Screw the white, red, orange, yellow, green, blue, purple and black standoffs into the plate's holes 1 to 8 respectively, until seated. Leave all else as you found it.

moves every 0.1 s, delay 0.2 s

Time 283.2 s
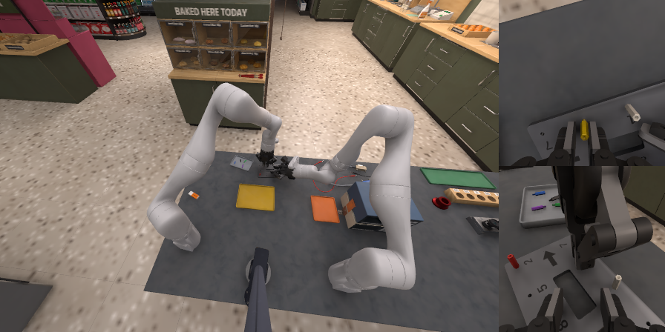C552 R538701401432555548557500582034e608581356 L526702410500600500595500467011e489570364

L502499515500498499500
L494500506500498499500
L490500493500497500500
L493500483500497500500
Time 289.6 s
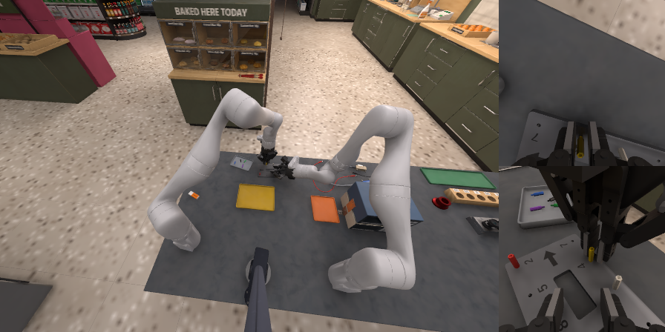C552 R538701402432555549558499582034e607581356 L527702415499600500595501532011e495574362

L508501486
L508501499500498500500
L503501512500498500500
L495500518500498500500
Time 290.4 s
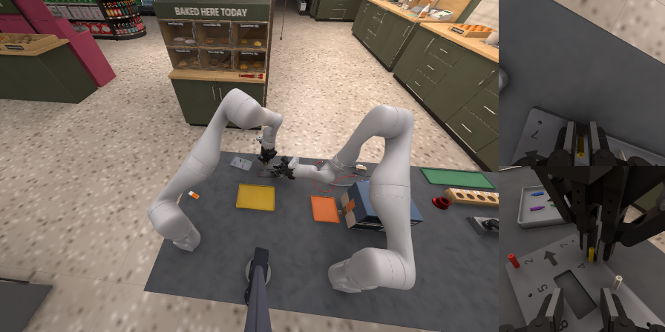C552 R538701402432555549558499582034e607581356 L526702415499600500592501538011e495574361

L509501486
L509501498500498500500
L502500512500498500500
L494500518500498500500
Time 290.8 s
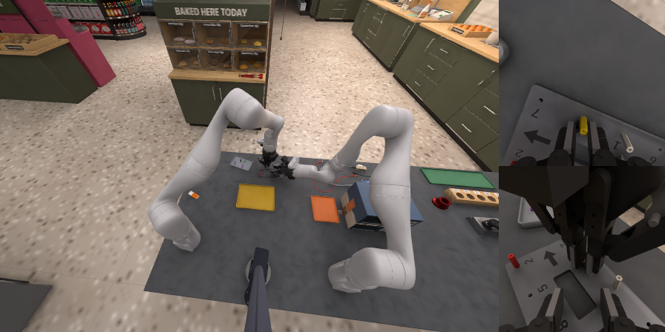C552 R538701402432555549558500582034e607581356 L529702410500600500591500541011e496572358

L490500514500497499500
L491500501500497499500
L498500487500498500500e503493489
L507500482500498500500
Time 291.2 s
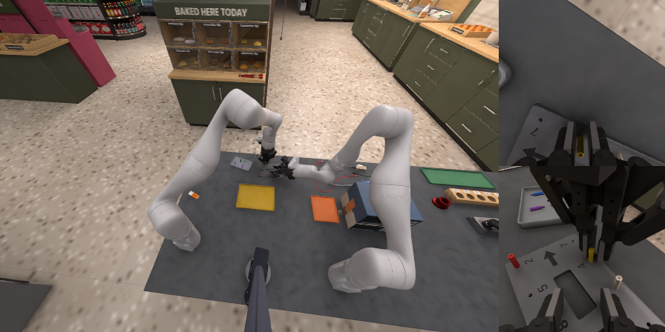C552 R538701402432555549558499582034e607581356 L526702415500600499589500545011e496574361

L510501486499498501500
L508501500500498501500
L501500512500498500500
L492500517500498500500
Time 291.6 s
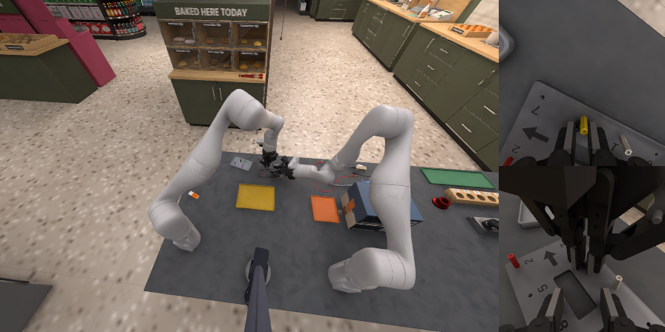C552 R538701402432555548558500582034e607581356 L529702410500600500588500548011e498572357

L489500513500498500500
L491500500500498500500
L499500488500498500500
L508500482500498500500
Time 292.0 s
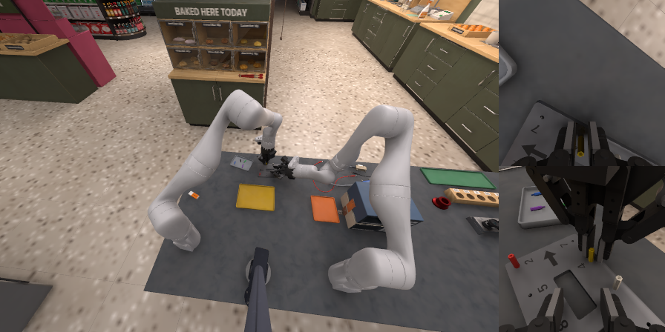C552 R538701402432555549558500582034e607581356 L526702414500600500586501551011e497574360

L511501487499498500500
L510501499500498500500
L500500513500497500500
L492501516
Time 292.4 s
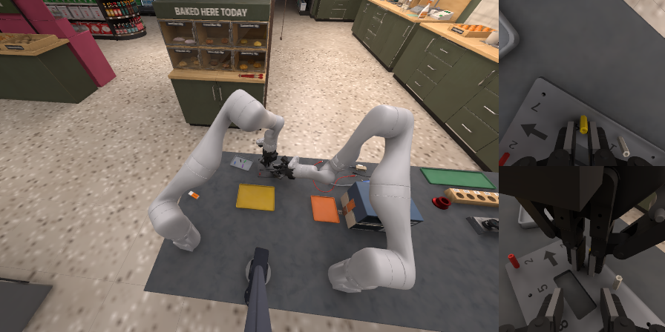C552 R538701402432555548558500582034e608581356 L529702410500600500584500554011e498573356

L488500513500498500500
L491500500501497500500
L501500487
L509500483500498500500
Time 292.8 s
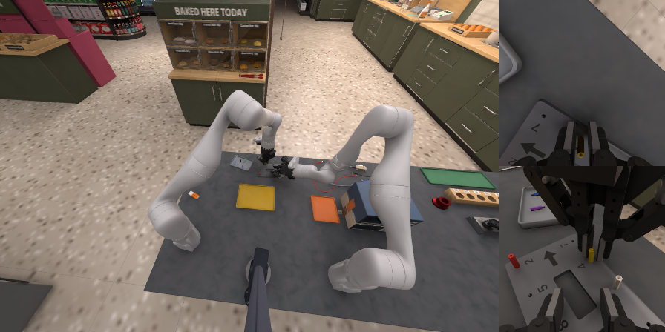C552 R538701402432555549558499582034e607581356 L526702414500600500582501557011e497574359

L511501488499498500500
L509501500499498501500
L499501513500498501500
L491500516500498500500
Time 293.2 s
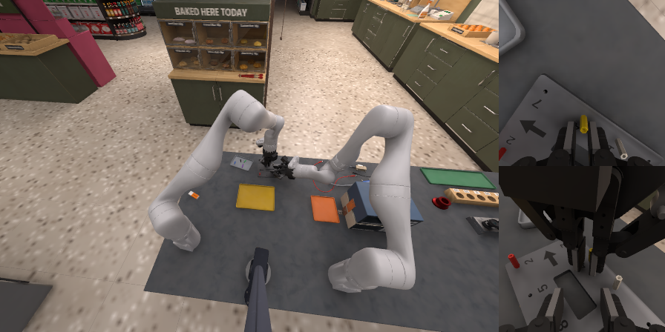C552 R538701402432555548558500582034e608581356 L530702411500600500580500560011e500574356

L488499511500497499500
L491499499500497499500
L501500487500498500500
L510500483500498500500
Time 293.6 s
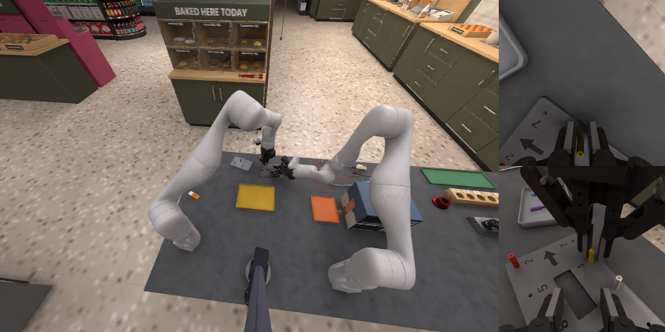C552 R538701402432555549558499582034e607581356 L526702414500600499578500563011e498575359

L512501489500498501500
L509502500499498501500
L499501512499498500500
L488500517500498500500
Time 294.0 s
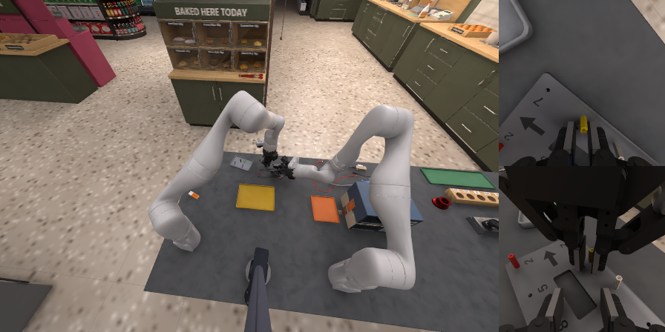C552 R538701402432555548558500582034e608581356 L530702410500600500576500565011e500574355

L484500513501497500500
L491500499
L504500488500498499500
L512500486500498500500
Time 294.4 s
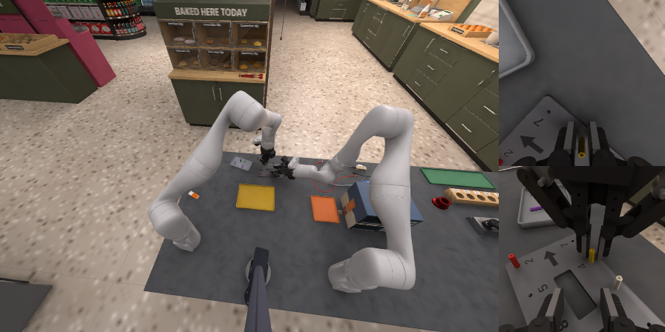C552 R538701402432554549558499582034e607581356 L525702414500600500573501568011e498575358

L511501488
hold
hold
hold
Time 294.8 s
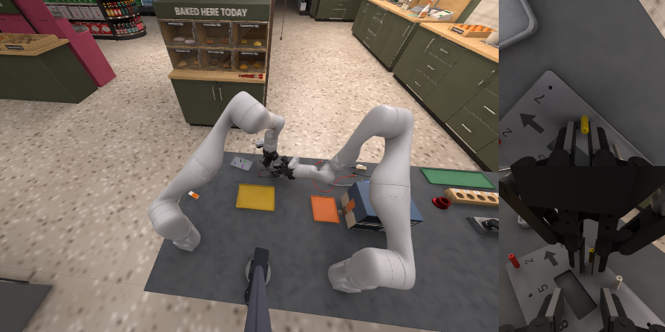C552 R538701402432555549558499582034e608581356 L529702410500600500572500569011e500573355

L499499501500493500500
L498499503500485500500
L497499504500481500500
L497499504500480500500
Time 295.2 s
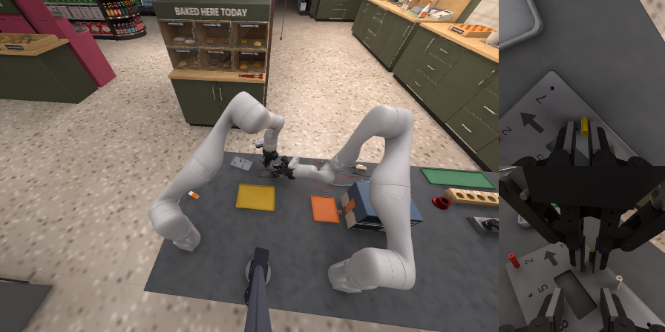C552 R538701402432555549558499582034e607581356 L529701410500600500567500575011e500574355

L498499504500481500500
L500499503500485500489
L500499502500491500500
hold
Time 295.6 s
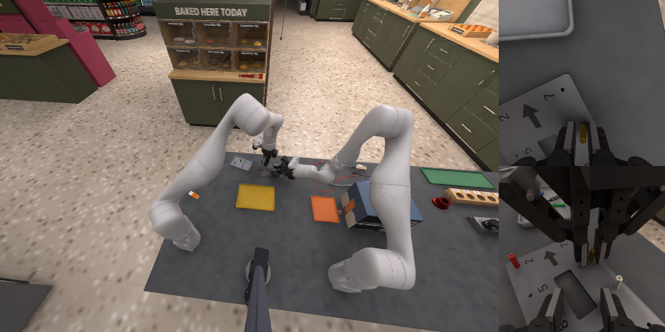C552 R538701402432555549558499582034e607581356 L527701412500600500542500591011e502575354

hold
hold
hold
hold
L500500501500508500500
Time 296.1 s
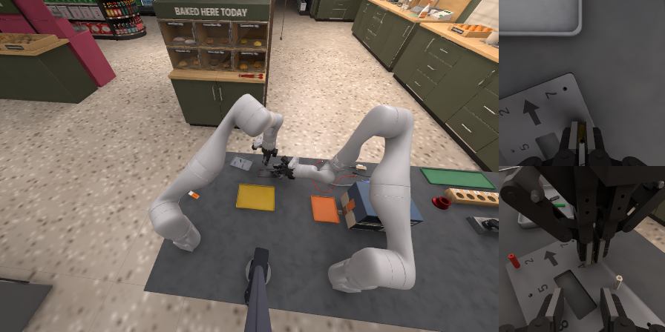C552 R538701402432555549558499582034e607581356 L527701412500600500537500593004e503575354

L500500501500516500500
L500500501500519500500
L500500501500519500500
L500500500500519500500
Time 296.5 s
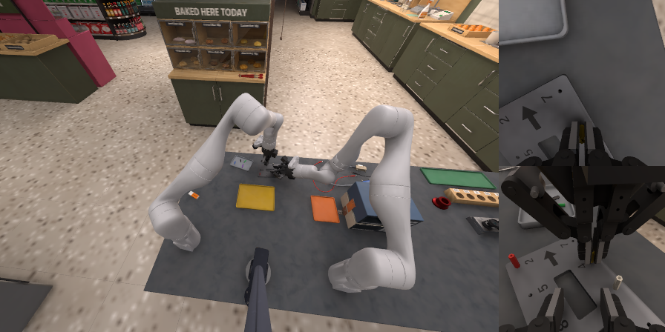C552 R538701402432555549558499582034e607581356 L527701412500600500552500586004e502575355

L500500500500518499500
L500500500500511499500
hold
hold
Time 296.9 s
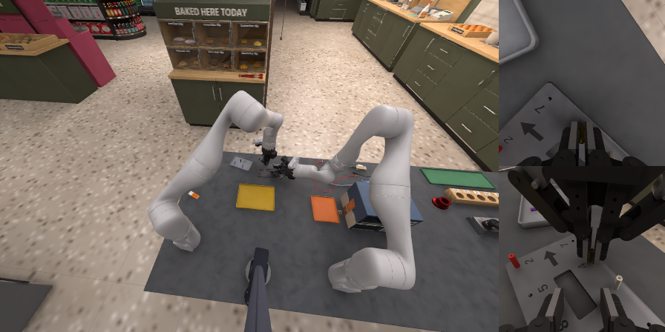C552 R538701402432555549558499582034e608581356 L527701413500600500573500569005e499574357

L500500500500500500510
L500500500500500500508
hold
hold
hold
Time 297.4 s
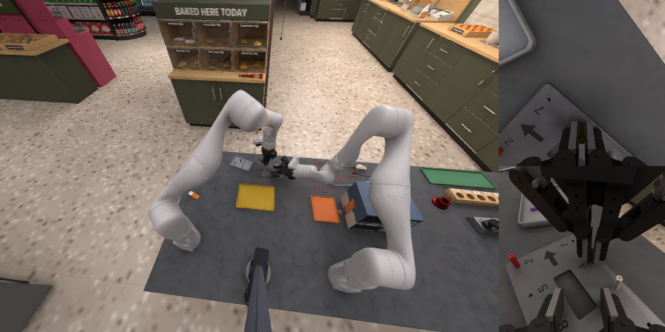C552 R538701402432555549558499582034e607581356 L527701413500600500573500568009e499574357

R503511497 L500497500
R502508497 L500492500500501500500
R502501498 L499486501502502498500
R502492499 L496485501503503496500
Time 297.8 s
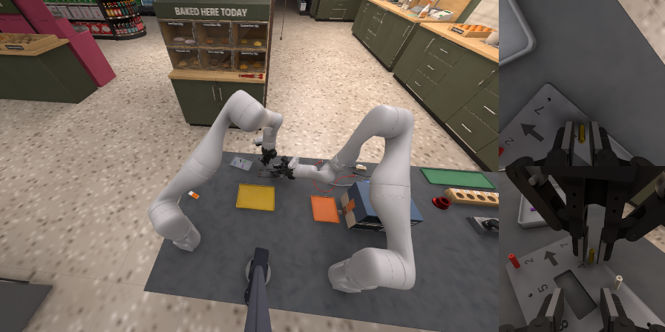C552 R538701402432555548558500582034e607581356 L527700413500600500573500568014e498573357

R504482499499499499500e502481487 L493486502505506493500
R507475499500498500482 L491488503507509491500
R513480495500496499500 L490489503510510490500
R517483493500494499500 L489490503511511490500
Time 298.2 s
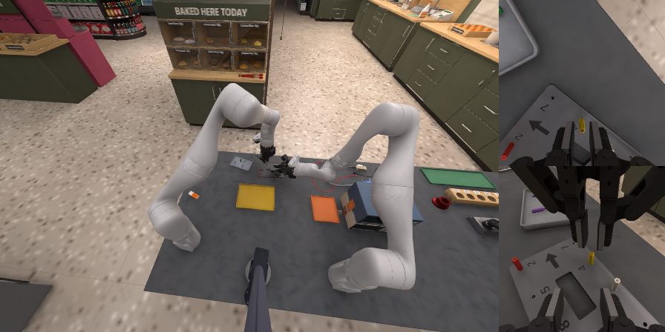C552 R539698401432556547557500582034e608576352 L526694413506600504577493564014e493566355

R521486492500494500500 L488491503511512491500
R522489491500493500500 L487492504512513492500
R523492490499492500500 L487493504513514494500
R524493491499492501500 L486494503514514496500
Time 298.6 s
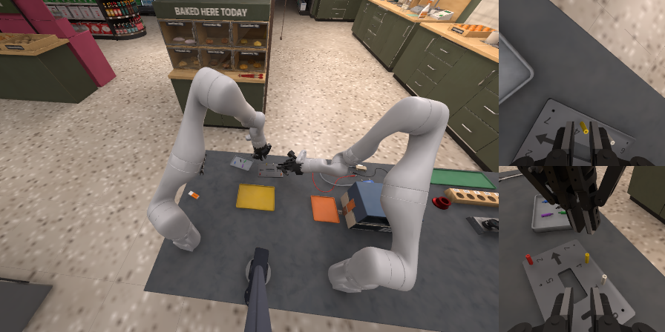C552 R546690398430557543552499585016e616569345 L521690415522596517584472547014e478555354

R527496489500492501500 L484495503515516498500
R526498489500492501500 L483497504516517501500
R521500492500493501500 L483499503518517503500
R514501494500495501500 L483501502518518505500
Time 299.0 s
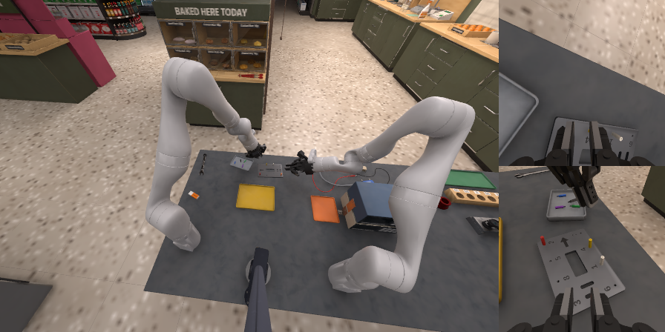C552 R557687394426557535542499591016e625567341 L515688416533589531590460519014e460551358

R507501496500497500500 L482504502518516506500
L483506502517515506500
L484508500516513506500
L485508501515511505500
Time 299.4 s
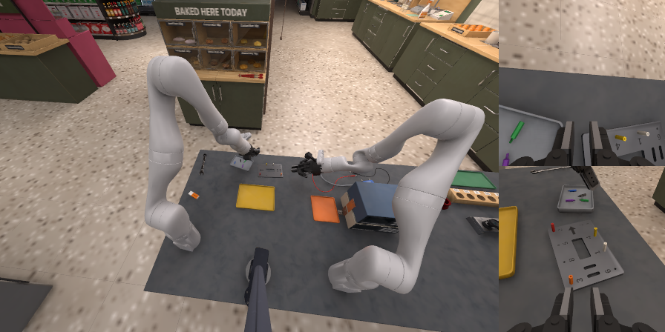C552 R564687391423557529535499594016e629568340 L507688417536582545593467485014e451551362

L487509500514510504500
L486510502513508504500
L488510500513507504500
L488510500512507503500
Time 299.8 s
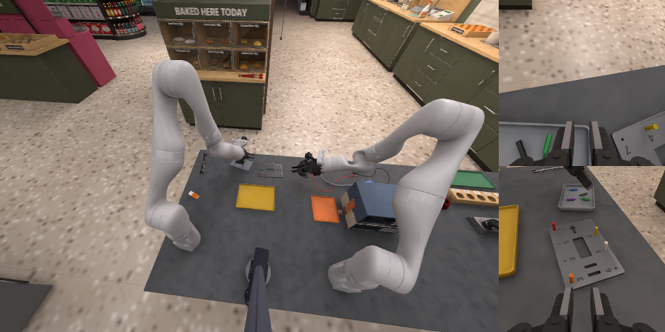C552 R564687391423557529535499594016e629568340 L500691418539573556590481461014e451556368

L489510500511506502500
L489509502510504502500
L493507500508503502500
L496505500505502501500
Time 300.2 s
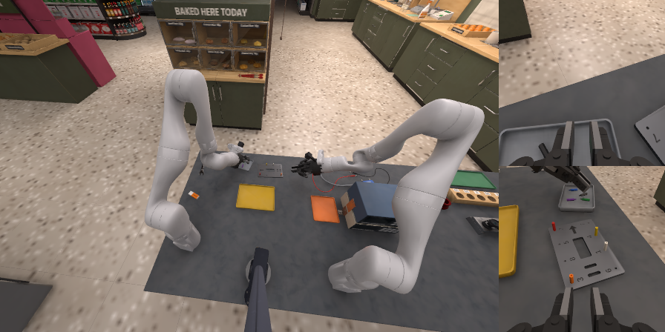C552 R564687391423557529535499594016e629568340 L495694418542564564586494449014e453566378

hold
L499501501501500500500
hold
L500501500
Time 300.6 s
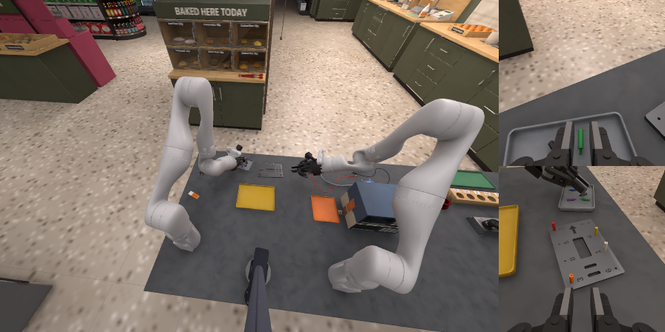C552 R564687391423557529535499594016e629568340 L493696417543560567584500446014e455573383

L500501500
L500504500
L499508500
L499510500
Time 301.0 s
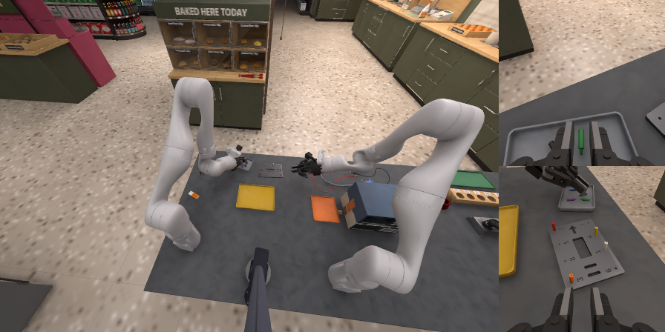C552 R564687391423557529535499594016e629568340 L493697418543559568584500446014e455573384

L500509500
L500507500
L500506500
hold
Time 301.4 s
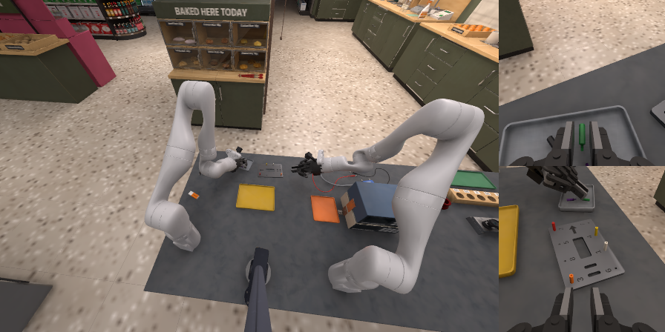C552 R564687391423557529535499594016e629568340 L493700418543559568584500446014e456578387

hold
L500500500500500500486
hold
hold
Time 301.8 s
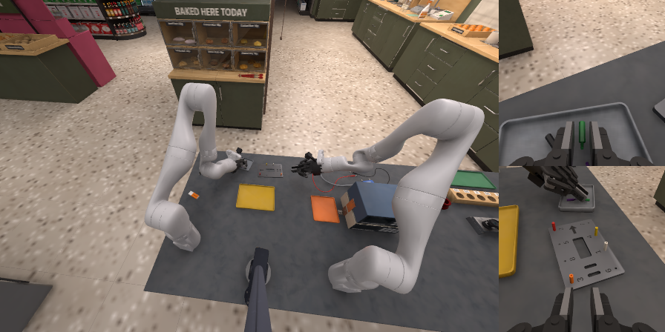C552 R564687391423557529535499594016e629568340 L493702418543559568584500446014e457580388

hold
hold
hold
hold
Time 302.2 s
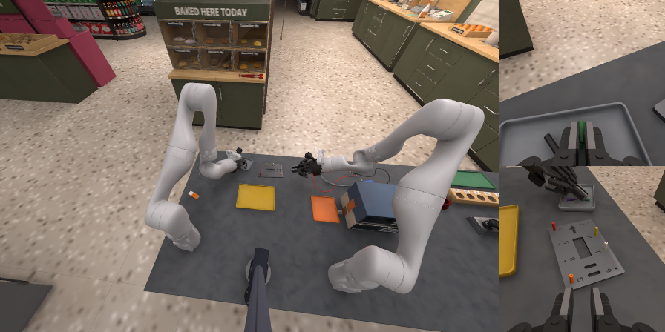C552 R564687391423557529535499594016e629568340 L493702418544559568584500446005e457580388

hold
L500497500500500500509
L500493500
L501487500501501500500
L503484499503504500500
L507484497506509500500
L510484496509513500500
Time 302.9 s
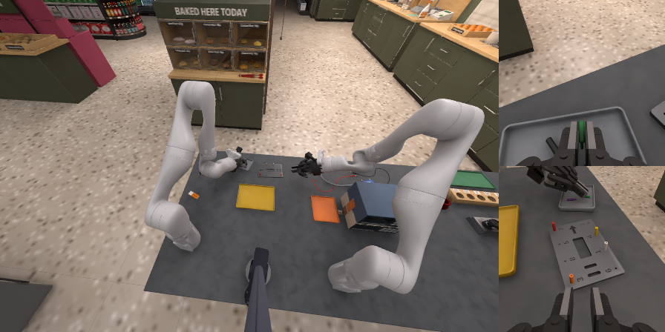C552 R564687391423557529535499594016e629568340 L493699418544559568584500446006e456576386

L513484494510516500500
L514486492511518500500
L515487492510519500500
L515488492507519500500
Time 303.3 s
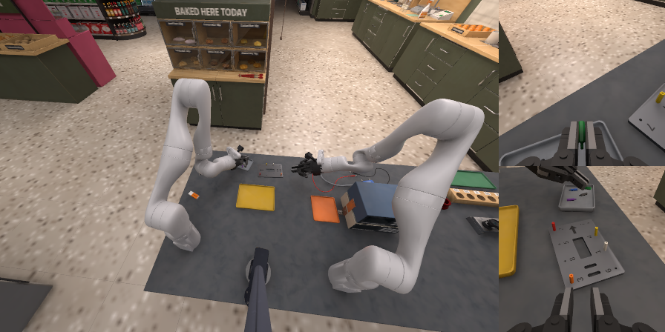C552 R564687391423557529535499594016e629568340 L497691416556551565573508432006e452575386

L515488492504518500500
L514490492502517501500
L514491493501517501500
L513493492499516500500
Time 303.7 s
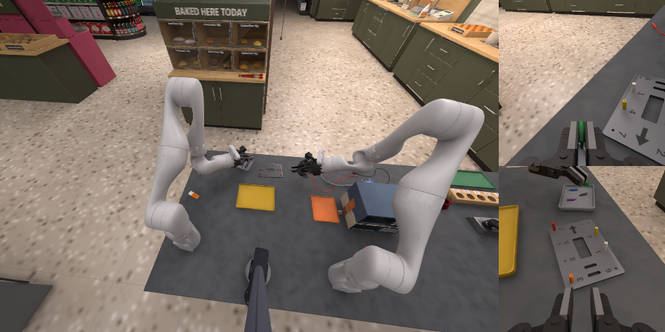C552 R564687391423557529535499594016e629568340 L504686412572544553551517416006e445573386

L511493493498515500500
R499499500500500501500 L512494493497515499500
R493495501500499504500 L512494493496514498500
R485490503501498508500 L512494492495514497500
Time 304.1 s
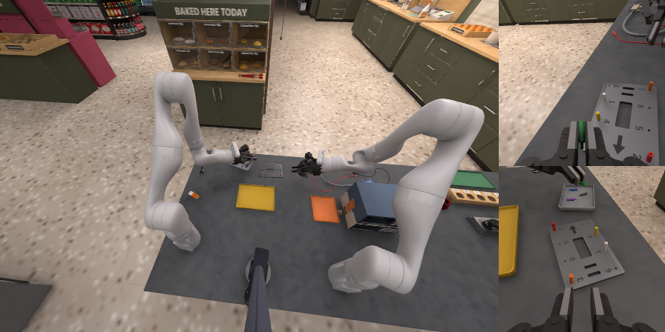C552 R564687391423557529535499594016e629568340 L510683408582545535530518406006e440568382

R473485505504495509500 L513494491495515496500
R463482507506492510500 L515495490494516494500
R455483509505490509500 L517494488493516492500
R457489510502491507500 L517494488493516490500
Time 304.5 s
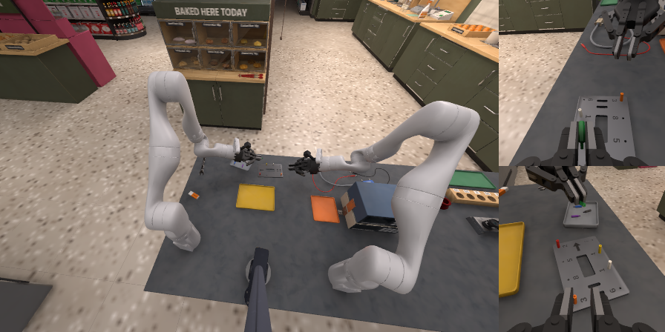C552 R557683392417548527531500595016e630571342 L515680405590542513509511401006e436568383

R466492508501493506500 L515495490494513491500
R479497505499495505500 L510497493496509494500
R490499503499498504500 L505498496498504497500
L502500499
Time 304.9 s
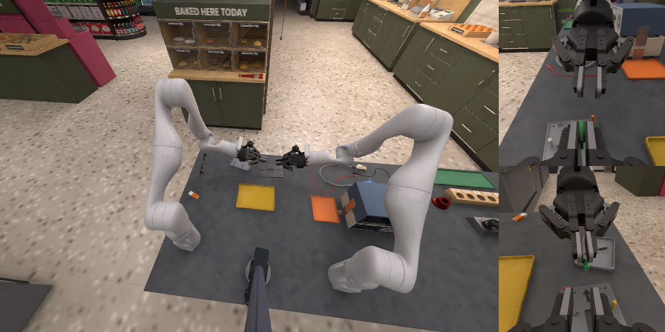C552 R539677396409537517518499598016e625577349 L522677400594531489488501401006e435577389

hold
hold
R497501501 L500500500500500500490
R493502502
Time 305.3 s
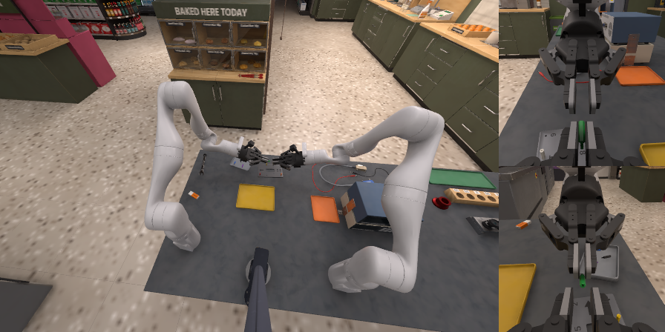C552 R536677397407534515516500599016e625580351 L524677399595528485484500401006e436579391

R490502502
R491503502
R493503502
R495502501
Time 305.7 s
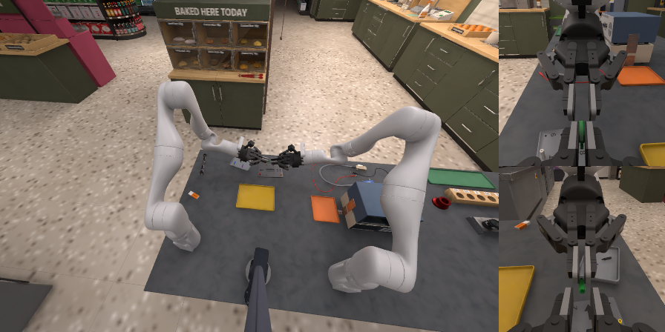C552 R534677397407534515516500599016e623580352 L524677399595528485484500401005e436579391

hold
hold
R500500500500500500484
hold
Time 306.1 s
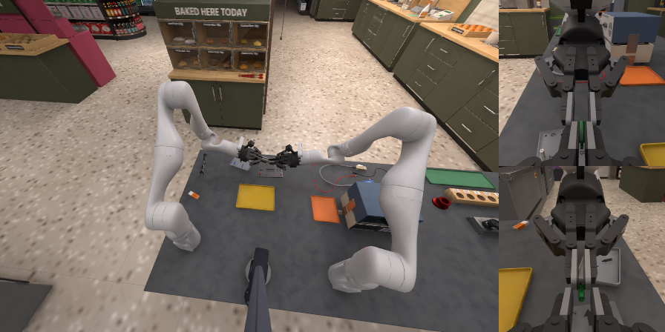C552 R531678398407534515516500599016e622581353 L524677399595528485484500401005e436579391

hold
hold
hold
hold
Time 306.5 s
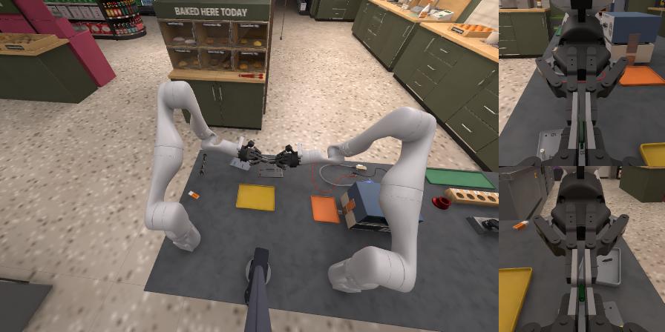C552 R531678398407534515516500599005e622581353 L524677399595528485484500401005e436579391

L500499500500500500510
L500499500500500500508
hold
hold
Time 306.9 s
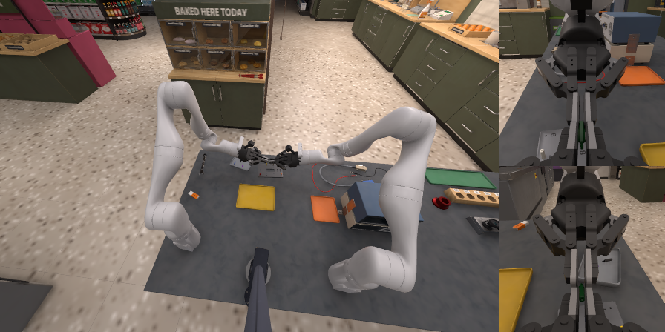C552 R531678398407534515516500599005e622581353 L524677399595528485484500401014e436579391

R501500500500500500504 L499501500
R502499500 L496502501
R502499500501500498500 L492504503501500501500
R502499499501502495500 L488505507502499503500
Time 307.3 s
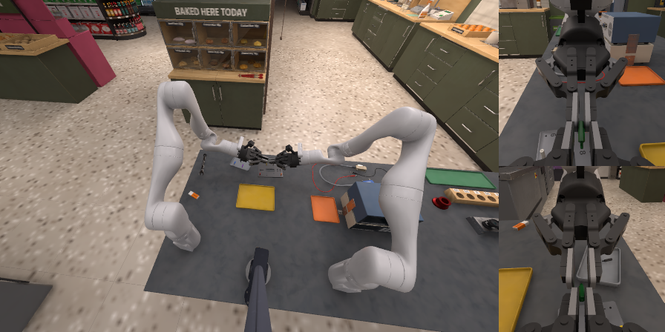C552 R532678398407534515516500599005e622581353 L523677399595528485484500401014e436579391

R501499498502504490500 L486509513504497506520
R500500497504507485500 L486515520506495510500
R499500497504509482500 L490522519505493512500
R498500496504510480500 L495527513501490512500
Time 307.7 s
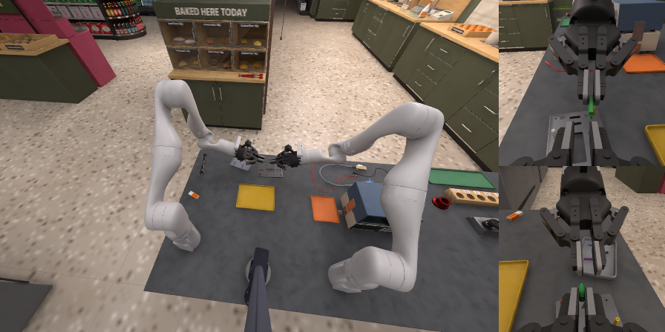C552 R532678397412543520520495598005e620576350 L518681403593535489487503401014e434578390

R499499497504510480500 L498527505497490511500
R499500497503510482500 L502521499496494508500
R499501497502510483500 L502512497497497505500
R499500496502510485500 L501505498
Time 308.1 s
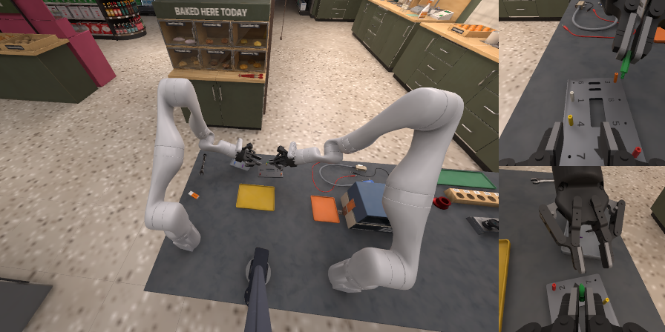C552 R532678396431564535531482593005e607559338 L516691408587550500499502400034e439576388

R499499496501510486500 L501501499500499501500
R499500497499511486500 L500500499
R497500497498512487500
R497500497497513489500
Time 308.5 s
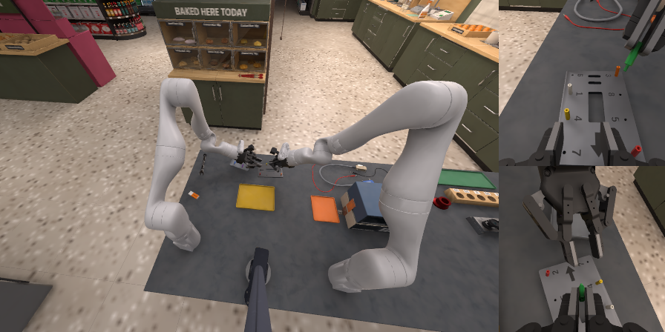C552 R532678395452576545539473588005e592550328 L516694407585553501501500400034e441576388

R498500497495514491500
R497501498493514493500
R497502498491514495500e497504505
R497504497489514497500
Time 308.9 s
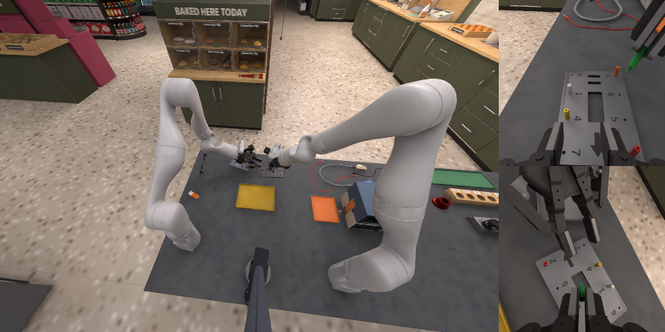C552 R531678393473584547552472581005e578546319 L516694407585553501501500400034e441575388

R497505497487515499500
R497506498484517501500
R497508499483519501500
R497510500482520501500
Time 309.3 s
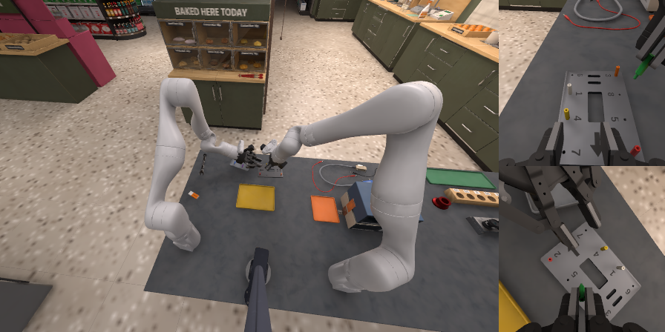C552 R530680392487594533571486569005e579550326 L516694407585553501501500400034e441575388

R496514500481521501500
R498517503483521499500
R498521504486519496500
R498523504490515495500
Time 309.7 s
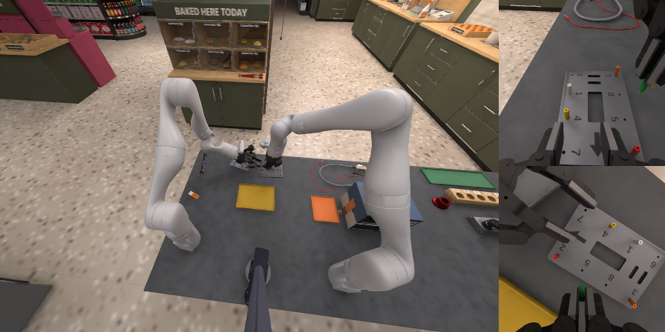C552 R528685391493599512588500548005e578557335 L516694407585553501501500400034e441575388

R499521503495509496500
R500515502499504498500
R500508501
R500503501500500500500
